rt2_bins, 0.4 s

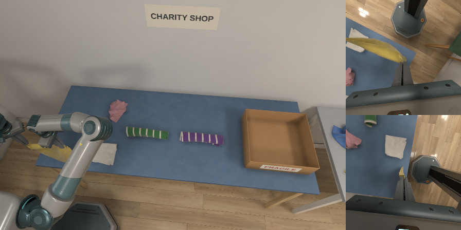R 433 -104 1124, 1 0 -100, -100 0 -1, 2. L 434 117 1124, 0 0 -100, -57 82 0, 2. Base. Camera 3 -807 2245, 53 7 -85, 10 -99 -2

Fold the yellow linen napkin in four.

0 128 128 128 128 128 128 255 128 128 128 128 128 128 249 128 128 128
